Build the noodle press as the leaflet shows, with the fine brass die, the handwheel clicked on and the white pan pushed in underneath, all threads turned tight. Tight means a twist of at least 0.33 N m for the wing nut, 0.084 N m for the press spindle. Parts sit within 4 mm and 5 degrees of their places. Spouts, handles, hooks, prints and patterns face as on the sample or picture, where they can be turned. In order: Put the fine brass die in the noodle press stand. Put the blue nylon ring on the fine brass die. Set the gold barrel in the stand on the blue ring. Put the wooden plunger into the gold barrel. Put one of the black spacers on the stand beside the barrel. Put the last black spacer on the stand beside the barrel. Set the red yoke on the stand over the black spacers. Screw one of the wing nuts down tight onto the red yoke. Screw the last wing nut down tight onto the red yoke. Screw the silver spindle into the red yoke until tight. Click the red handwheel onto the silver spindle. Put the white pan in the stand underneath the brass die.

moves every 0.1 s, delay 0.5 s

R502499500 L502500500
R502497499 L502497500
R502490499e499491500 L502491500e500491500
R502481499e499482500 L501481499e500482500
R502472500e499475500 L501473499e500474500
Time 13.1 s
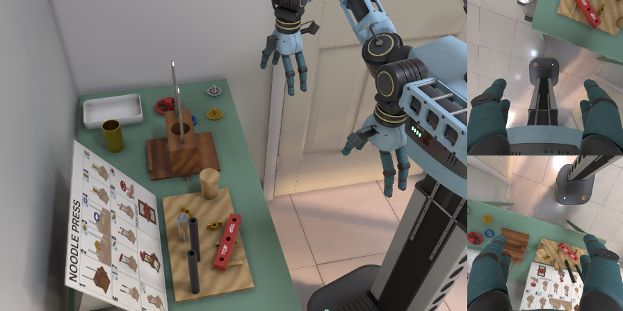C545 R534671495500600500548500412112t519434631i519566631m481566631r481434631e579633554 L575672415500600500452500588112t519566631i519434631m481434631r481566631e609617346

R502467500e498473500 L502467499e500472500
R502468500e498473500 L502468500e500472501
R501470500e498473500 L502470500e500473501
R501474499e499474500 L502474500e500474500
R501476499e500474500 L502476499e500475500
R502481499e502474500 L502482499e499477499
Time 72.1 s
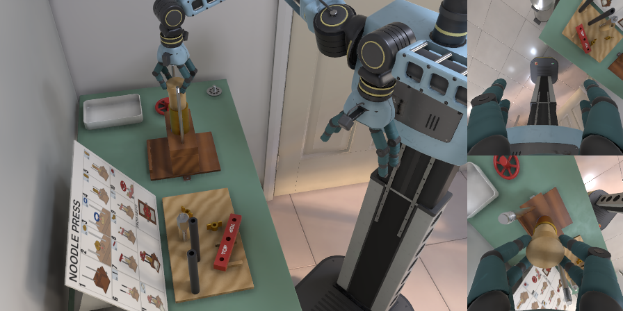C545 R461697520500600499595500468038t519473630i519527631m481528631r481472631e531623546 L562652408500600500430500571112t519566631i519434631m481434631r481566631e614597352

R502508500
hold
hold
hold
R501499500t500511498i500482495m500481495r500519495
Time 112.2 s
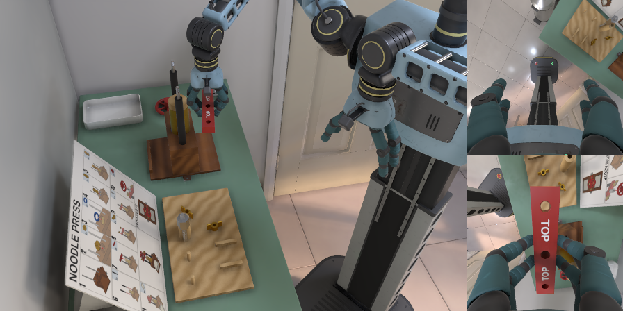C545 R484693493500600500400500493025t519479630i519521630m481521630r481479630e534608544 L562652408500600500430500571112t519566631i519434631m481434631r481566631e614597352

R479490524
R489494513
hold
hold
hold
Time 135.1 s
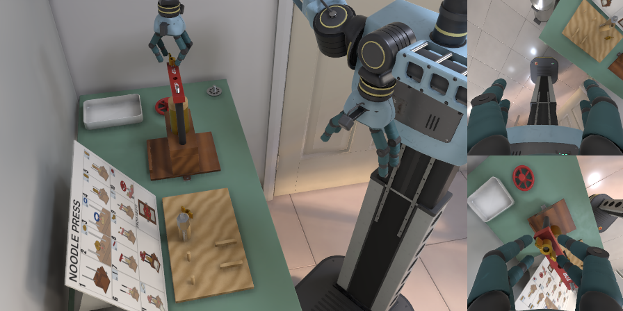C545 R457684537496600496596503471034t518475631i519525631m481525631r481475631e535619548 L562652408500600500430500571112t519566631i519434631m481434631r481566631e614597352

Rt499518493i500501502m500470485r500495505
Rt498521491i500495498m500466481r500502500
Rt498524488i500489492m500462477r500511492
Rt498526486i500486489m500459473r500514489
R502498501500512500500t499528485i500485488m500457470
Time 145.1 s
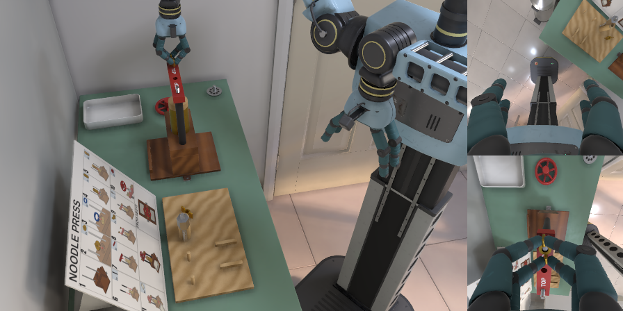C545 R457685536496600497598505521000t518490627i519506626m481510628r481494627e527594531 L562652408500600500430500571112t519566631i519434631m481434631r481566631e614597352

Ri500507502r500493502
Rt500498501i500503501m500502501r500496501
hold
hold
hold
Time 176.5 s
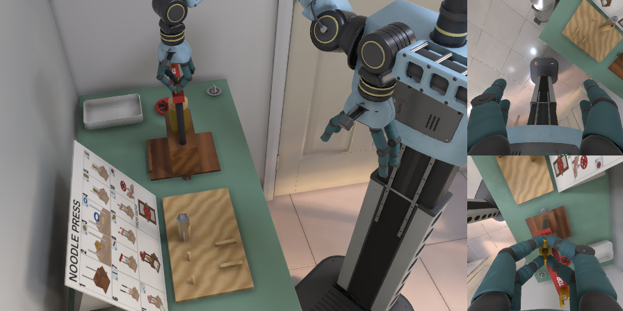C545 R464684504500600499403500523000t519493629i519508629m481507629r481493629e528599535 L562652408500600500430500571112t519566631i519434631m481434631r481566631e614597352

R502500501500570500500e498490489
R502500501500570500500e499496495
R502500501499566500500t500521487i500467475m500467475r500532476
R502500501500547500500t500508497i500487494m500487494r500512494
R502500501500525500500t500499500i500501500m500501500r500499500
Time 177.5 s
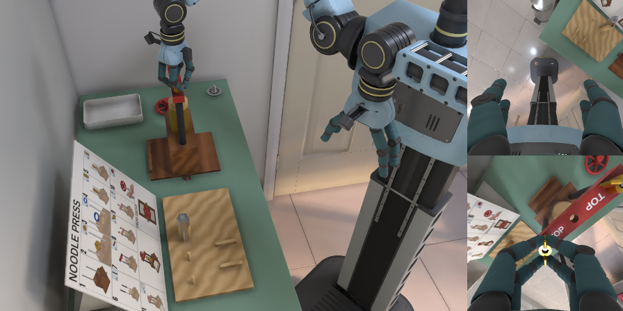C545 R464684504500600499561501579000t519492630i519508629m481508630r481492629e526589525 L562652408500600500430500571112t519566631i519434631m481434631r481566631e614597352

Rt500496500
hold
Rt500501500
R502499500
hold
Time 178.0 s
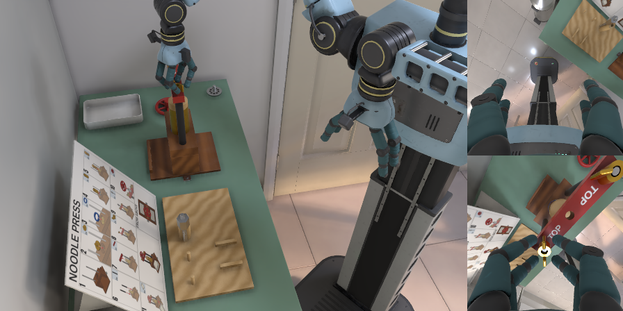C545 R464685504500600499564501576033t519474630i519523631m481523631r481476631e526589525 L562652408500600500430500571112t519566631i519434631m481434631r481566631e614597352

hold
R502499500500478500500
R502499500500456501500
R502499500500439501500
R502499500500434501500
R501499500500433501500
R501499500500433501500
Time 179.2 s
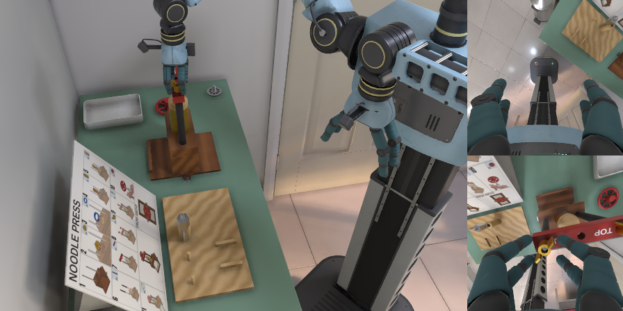C545 R464685504500600499482501598037t519473631i519526631m481526631r481474631e528596533 L562652408500600500430500571112t519566631i519434631m481434631r481566631e614597352

R501499500500432501500
R502499500501433501500
R501499499501433501500
R502499499500433501500
R502499500500432501500
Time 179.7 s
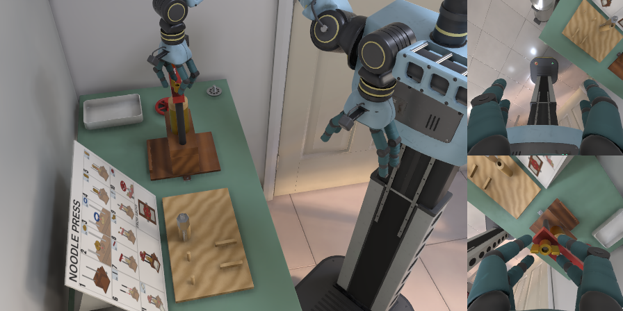C545 R464684504500600498412501548037t519473631i519526631m481526631r481474631e528601537 L562652408500600500430500571112t519566631i519434631m481434631r481566631e614597352

R502498500500432501500
R502498500500432501500
R502499500501432501500
R502499500500432501500
R501499500500432501500
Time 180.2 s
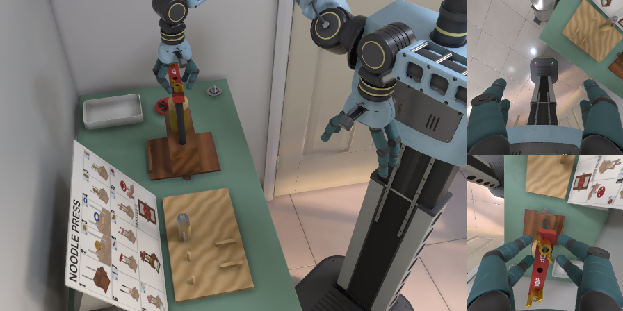C545 R464684504500600499416499445037t519473631i519526631m481526631r481474631e529607540 L562652408500600500430500571112t519566631i519434631m481434631r481566631e614597352

R502499500500433501500
R502499500501433501500
R502498500501432501500
R502498500501432501500
R501499500500432501500
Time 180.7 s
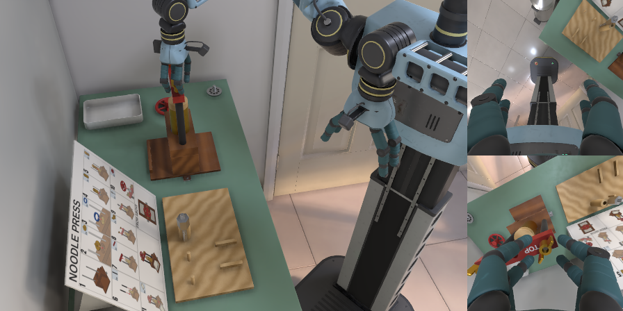C545 R464684504500600498500498400037t519473631i519526631m481526631r481474631e529611542 L562652408500600500430500571112t519566631i519434631m481434631r481566631e614597352

R502499500500432501500
R502499500500436501500
R502499500500454501500
hold
hold
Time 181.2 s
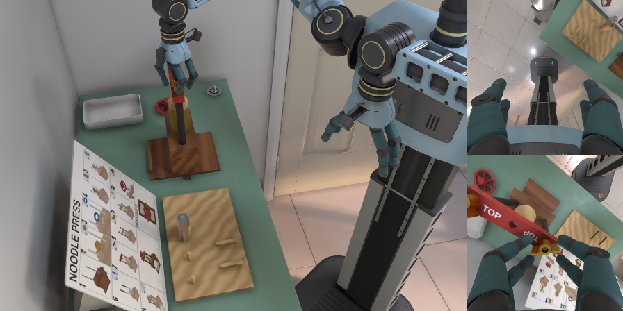C545 R464684504500600499584499445037t519473631i519526631m481526631r481474631e529613543 L562652408500600500430500571112t519566631i519434631m481434631r481566631e614597352

Rt500505500i500495500m500494500r500506500
Rt500504500i500496500m500495499r500505499
Rt500514496i500479494m500478493r500521493
Rt500499500i500496500m500499500r500504500
Rt500498501i500498502m500502501r500501502
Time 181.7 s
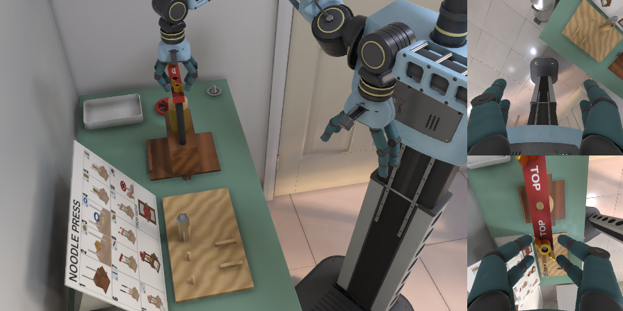C545 R464684504500600499599500511037t519473631i519526631m481526631r481474631e529615544 L562652408500600500430500571112t519566631i519434631m481434631r481566631e614597352

Rt500504499i500498500m500493498r500501500
Rt500519493i500477489m500472488r500523489
Rt500530485i500461474m500457473r500538474
Rt499532483i500464472m500454467r500536472
Rt498527485i500482487m500456468r500521484
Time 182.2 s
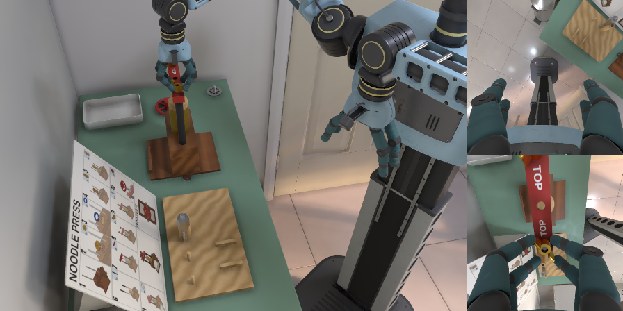C545 R464684504500600499599500512019t519478630i519514628m481521631r481487628e529615544 L562652408500600500430500571112t519566631i519434631m481434631r481566631e614597352

Rt498524487i500489492m500459472r500518487
Rt498521490i500492496m500462477r500514491
Rt498520490i500494496m500464478r500513491
Ri500493495
Rt498519491i500493495m500465479r500513491
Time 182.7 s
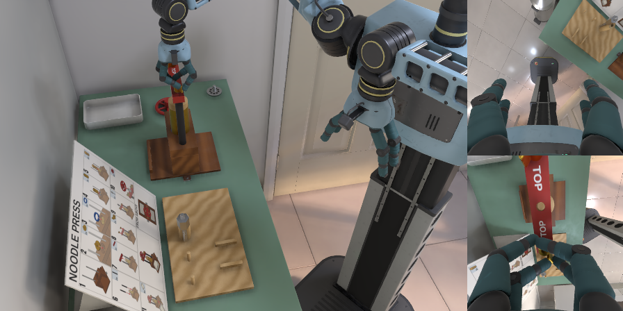C545 R464684504500600499599500512000t520484629i519494620m481518630r481502622e529615544 L562652408500600500430500571112t519566631i519434631m481434631r481566631e614597352

R502498499500512500500t498525487i500486490m500457469r500520485
R502498499500534500500t498526486i500484488m500455467r500521483
R502498499500554500500t498527485m500455466r500521482
R501498499500566500500
R501498499500570500500
R501498500500572499500
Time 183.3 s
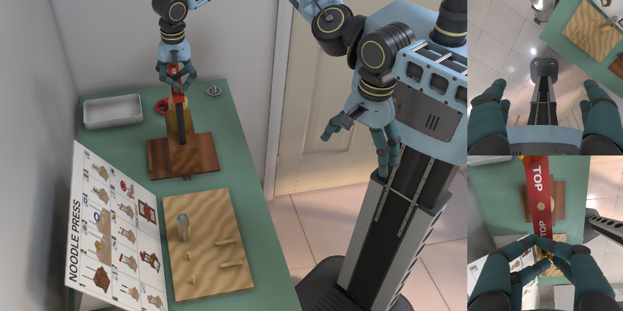C545 R464684504500600499600500509000t520484629i519495621m481518630r481502623e529615544 L562652408500600500430500571112t519566631i519434631m481434631r481566631e614597352

R501498500500572499500
R500498500500572499500
R500498500500571500500i501486489m501455465r501521483
R500498501500571500500e500489495
R500498501500571500500
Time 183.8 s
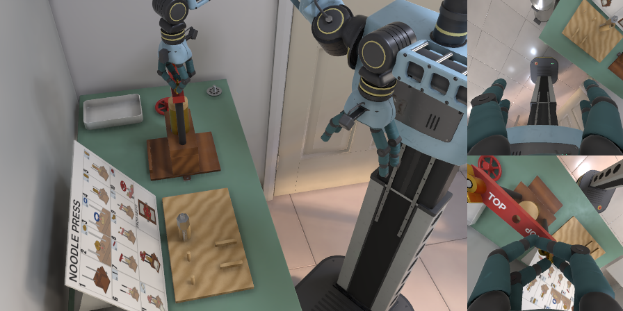C545 R464684504500600499578499437000t520484629i519494621m481518630r481502623e529613543 L562652408500600500430500571112t519566631i519434631m481434631r481566631e614597352

R501498501500572499500
R501498502500572499500
R501498502500572499500
R501498502500571499500i501486490m501455465r501521483
R502498502500571499500
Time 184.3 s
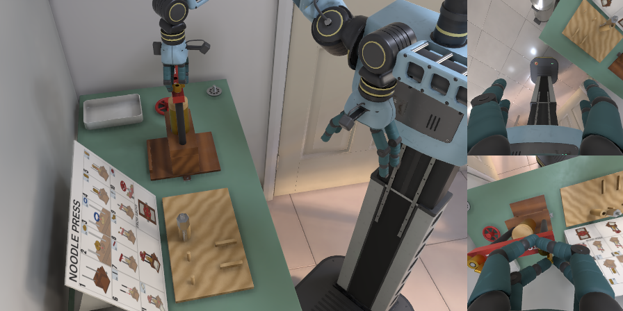C545 R464684504500600499486499401000t520484629i519494621m481518630r481502623e529610542 L562652408500600500430500571112t519566631i519434631m481434631r481566631e614597352

R502498502500572499500
R502498502500572499500
R503498502500572499500i501486489m501455464r501521483
R503498502500571499500e498485490
R503498502500571499500i501487489m501455464r501521483
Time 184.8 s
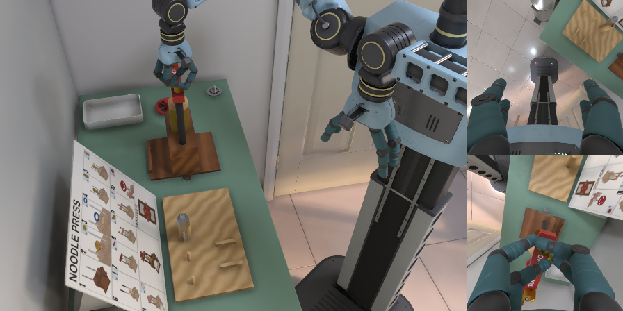C545 R464684504500600498408499461000t520484629i519494621m481518630r481502623e529606540 L562652408500600500430500571112t519566631i519434631m481434631r481566631e614597352

R504498502500571499500i501487489m501455465r501521483
R504498501499572499500i501487489m501455464r501521483
R504498501499572499500i501487490m501455465r501521483
R504498501499572499500i501487490m501455464r501521483e497484484
R504498500499571499500i501487490m501455465r501521483e496482481
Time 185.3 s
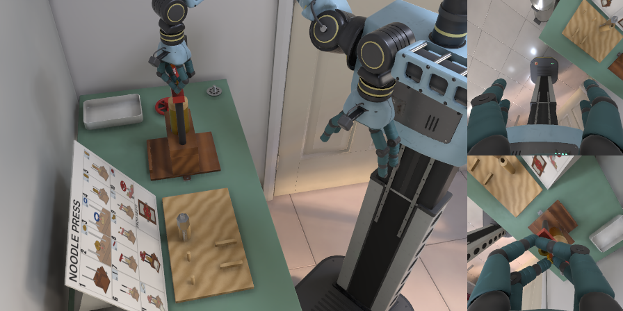C545 R463684504499600499425500567000t520484629i519494621m481518630r481502623e528599536 L562652408500600500430500571112t519566631i519434631m481434631r481566631e614597352

R504498500500571499500i502487490m501455464r501521483
R504498500500571499500i502487490m501455464r501521483
R503498500500559500500t499514494i501493495m501473486r501511492
R503498499500538500500t500499500i500501500m500501500r500500499
Rt500498500i500502500m500502500r500498500
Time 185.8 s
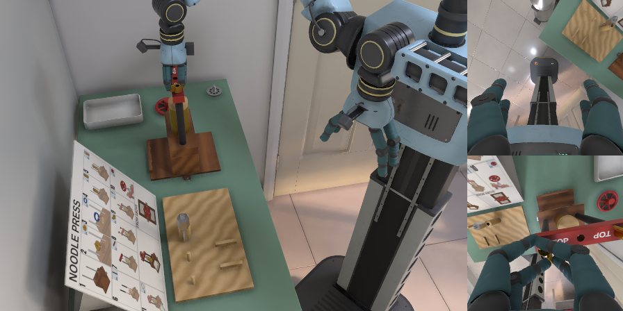C545 R463684504500600499509501600000t520484629i519494621m481518630r481502623e528594532 L562652408500600500430500571112t519566631i519434631m481434631r481566631e614597352

Rt500497500i500504501m500503500r500496501
Rt499493500i500518505m500506500r500483504
Rt499491501i500527508m500507500r500479506
Rt498490502i500524508m500505501r500481506
Rt499498501m500500501r500487504
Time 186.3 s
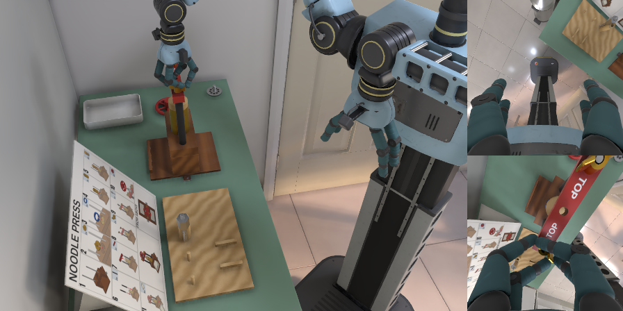C545 R464684504500600499580500561000t521481629i519495621m481522630r481501623e526588524 L562652408500600500430500571112t519566631i519434631m481434631r481566631e614597352

Rt499502501i500508503r500492503
Ri500505501
Rr500497501
hold
hold
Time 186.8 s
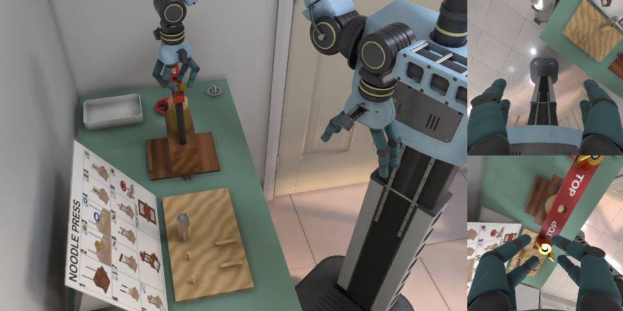C545 R464684504500600499580500560035t519470631i519521630m481528631r481479630e526588523 L562652408500600500430500571112t519566631i519434631m481434631r481566631e614597352

R502498500500477501500r500499500
R502499500500454501500
R502499500500436501500e503516519
R502499501500431501500
R502499500500430501500
R502499500500429501500
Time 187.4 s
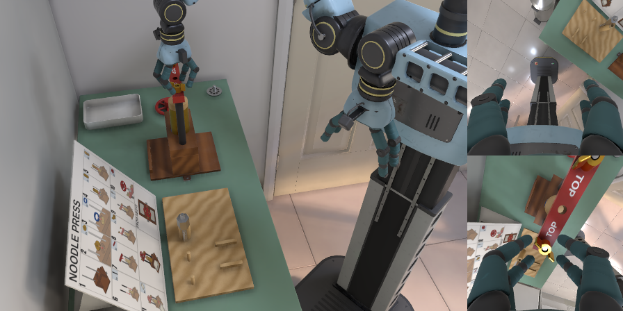C545 R464684504500600499580500560036t518473631i519526631m481526631r481475631e526588524 L562652408500600500430500571112t519566631i519434631m481434631r481566631e614597352

R502500499500429501500
R502499500500429501500e500515512
R501499500500429501500
R501499500501429501500
R502500500501429501500
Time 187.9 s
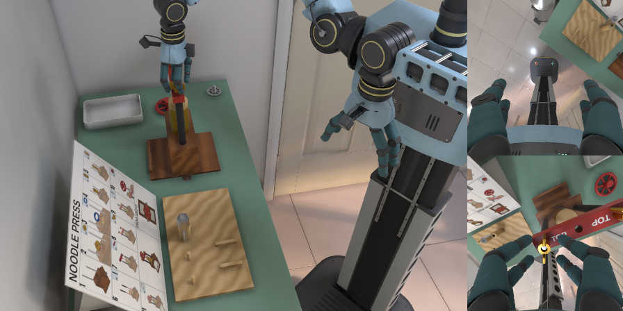C545 R464684504500600499512501599036t518473631i519526631m481526631r481474631e528594531 L562652408500600500430500571112t519566631i519434631m481434631r481566631e614597352

R502499500500430501500
R502499500500430501500
R502499500500430501500
R501499500501429501500
R502499500501433501500
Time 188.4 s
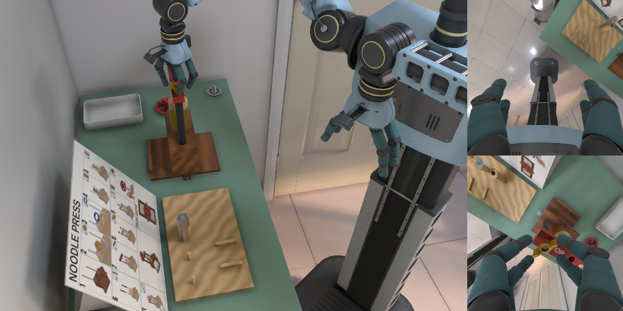C545 R464684504500600499415500552036t518473631i519526631m481526631r481474631e528601537 L562652408500600500430500571112t519566631i519434631m481434631r481566631e614597352

R502499500500452500500
R502499500500474500500
hold
Rt500506500i500495500m500494500r500506500
Rt500511500i500489500r500511500
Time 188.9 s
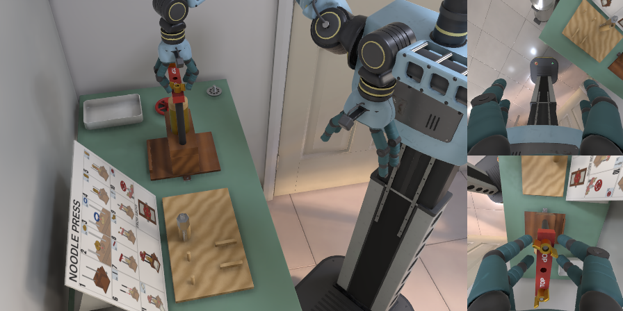C545 R464684504500600499411499454036t518473631i519526631m481526631r481474631e529607540 L562652408500600500430500571112t519566631i519434631m481434631r481566631e614597352

Rt500505500m500494500r500505500
Rt500506500i500495500m500494500r500505500
Rt500505498i500495498m500492497r500507497
Rt500516494i500481492m500477491r500522491
R501499500500504500500t500523488i500469482m500465480r500533481
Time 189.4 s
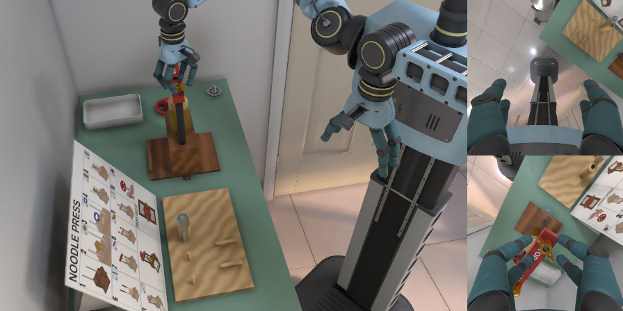C545 R464684504500600499431499428034t518475631i519525631m481525631r481475631e529608541 L562652408500600500430500571112t519566631i519434631m481434631r481566631e614597352

R502499500500523500500t500528483i500463472m500459470r500537472
R502498500500545500500m500465473r500531475
R502498500500562500500t500522486r500531475e499488493
R502498500500569499500
R502498500500571499500i500468474
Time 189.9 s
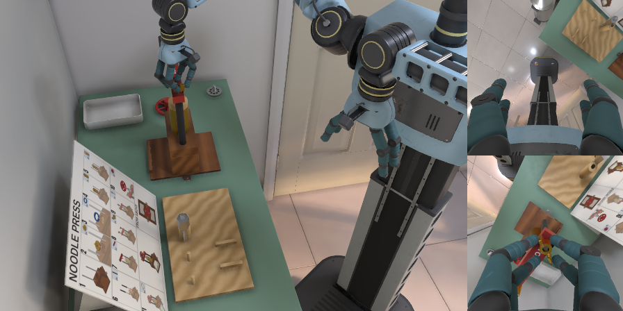C545 R464684504500600499431499428009t518486630i519512629m481516630r481489629e529608541 L562652408500600500430500571112t519566631i519434631m481434631r481566631e614597352

R502498500500571499500r500531474
R502498500500571500500
R502498501500571500500
R502498501500572500500
R502498501499572500500e498485488
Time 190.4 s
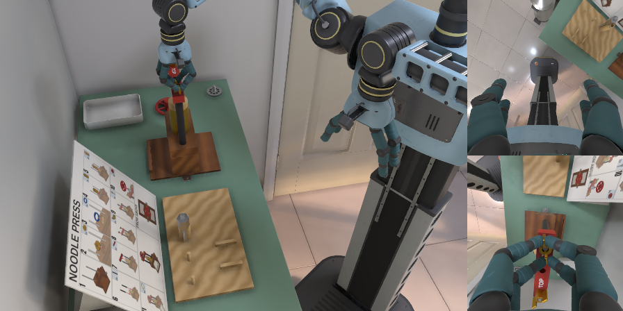C545 R464684504500600499402500480000t518492627i519506627m481510628r481495626e528605539 L562652408500600500430500571112t519566631i519434631m481434631r481566631e614597352

R502498501499572500500
R502498501499571499500t500521487i500468473m500466475r500532473
R502498501500571499500
R502498501500571499500e496483481
R502498501500571499500
